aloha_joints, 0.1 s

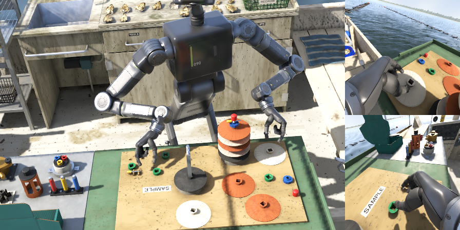R joints -7 52 -23 133 -13 -107 154, 339 -400 62, 68 -15 -71, -23 -97 -2, 29, tips 15 16 124, 15 78 126, 6 43 74, -10 40 66, -22 40 59. L joints 20 45 -50 127 -8 -72 128, 446 157 74, 53 -51 -67, -69 -72 0, 25, tips 15 -19 125, 15 -74 126, 6 -43 75, -10 -40 66, -22 -39 60. Torso joints 364. Base. Camera 1807 -693 1538, -74 22 -64, 34 94 -8
[0.342, 0.787, -0.880, 2.215, -0.141, -1.262, 2.232, 0.26, 0.015, -0.019, 0.125, 0.015, -0.074, 0.126, 0.006, -0.043, 0.075, -0.010, -0.040, 0.066, -0.022, -0.039, 0.060, -0.130, 0.902, -0.403, 2.327, -0.221, -1.861, 2.683, 0.31, 0.015, 0.016, 0.124, 0.015, 0.078, 0.126, 0.006, 0.043, 0.074, -0.010, 0.040, 0.066, -0.022, 0.040, 0.059, 0.364, 0.000, 0.000, 0.000]

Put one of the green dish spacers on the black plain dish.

[0.334, 0.778, -0.892, 2.202, -0.154, -1.263, 2.232, 0.26, 0.015, -0.019, 0.125, 0.015, -0.074, 0.126, 0.006, -0.043, 0.074, -0.010, -0.040, 0.065, -0.021, -0.039, 0.060, -0.213, 0.785, -0.290, 2.324, -0.306, -1.958, 2.646, 0.30, 0.015, 0.016, 0.124, 0.015, 0.077, 0.126, 0.006, 0.044, 0.074, -0.010, 0.040, 0.066, -0.022, 0.040, 0.059, 0.365, 0.000, 0.000, 0.000]
